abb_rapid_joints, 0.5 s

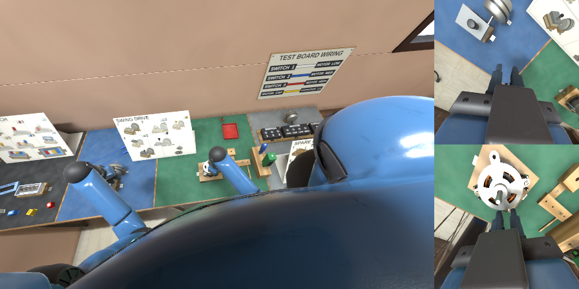R joints -19 -14 118 0 -104 -11, 332 -128 956, 0 0 -100, 50 -87 0, 18. L joints 21 5 116 2 -109 -8, 461 354 1048, 20 5 -98, 21 -98 0, 22. Torso joints 832. Base. Camera 91 -25 1740, 45 -19 -87, -39 -92 0
T_ROB_R: MoveAbsJ [-19.2,-13.8,118.5,0.1,-104.5,-10.8], vmax, fine, tool0;
T_ROB_R: g_MoveTo 17.9;
T_ROB_L: MoveAbsJ [20.9,4.7,115.8,1.8,-108.6,-8.0], vmax, fine, tool0;
T_ROB_L: g_MoveTo 21.5;
Set_torso [831.7];
Set_base [0.0,0.0,0.0];

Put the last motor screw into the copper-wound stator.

T_ROB_R: MoveAbsJ [-12.9,-13.9,121.5,-0.1,-107.5,-12.5], vmax, fine, tool0;
T_ROB_L: MoveAbsJ [20.9,4.7,115.9,1.7,-108.6,-8.0], vmax, fine, tool0;
Set_base [0.0,0.1,0.0];
